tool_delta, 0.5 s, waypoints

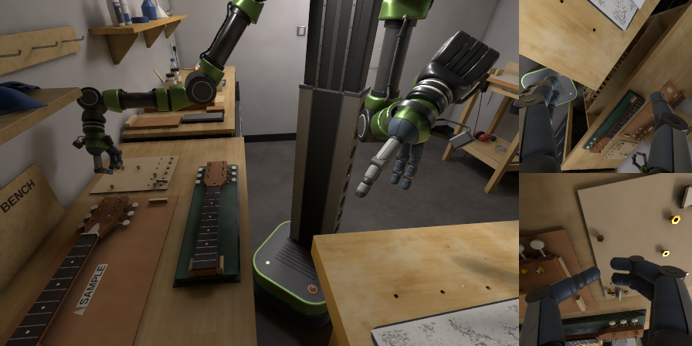R -516 479 738, 10 99 2, 0 -2 100, 13, tips 0 -15 130, 12 15 131, -12 15 131. L 225 283 378, -24 96 -17, -78 -29 -56, 126, tips 0 75 145, 12 -74 147, -12 -74 147. Base. Camera 557, -1 56 83, 100 2 0

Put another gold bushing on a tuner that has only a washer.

R523494557500501504500t500500500i500501500m500499500 L500500500 B500500500
